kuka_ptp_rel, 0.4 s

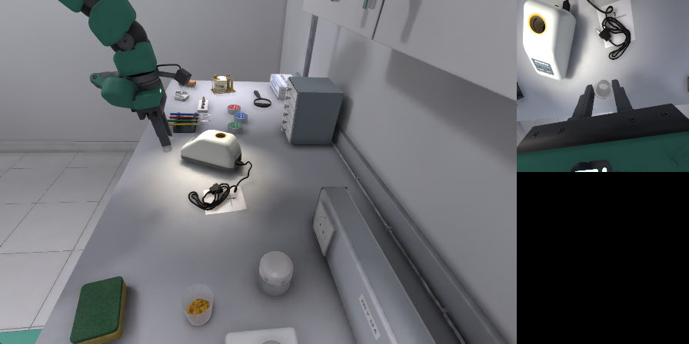R joints 0 9 -33 20 -121 -19 4, 538 272 160, 18 -1 -98, 10 -100 2, 33. Torso joints 374. Camera 683 -284 472, 12 79 -60, 99 -10 6

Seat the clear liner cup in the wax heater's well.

PTP_REL {A1 1.39, A2 5.25, A3 4.45, A4 -6.23, A5 -23.97, A6 -1.51, A7 16.87}
GRIP(30.6)
